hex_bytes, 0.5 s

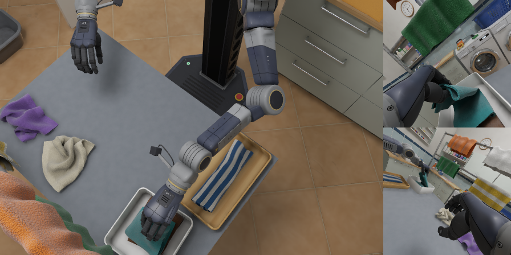R -304 907 582, 8 86 -50, -9 -50 -86, 50, tips 15 14 124, 21 79 126, 4 80 126, -12 80 121, -27 82 110. L -119 952 93, -29 85 -44, 49 53 69, 1, tips 13 -43 123, 22 -55 127, 4 -63 126, -12 -72 121, -27 -77 109. Base. Camera 1099, 0 93 37, 100 0 0

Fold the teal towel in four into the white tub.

8008008008008008007A38008008008008008008008008008008008008008008007E76B655D743864899FFF800800800800800800800800800800800800800800800800800800
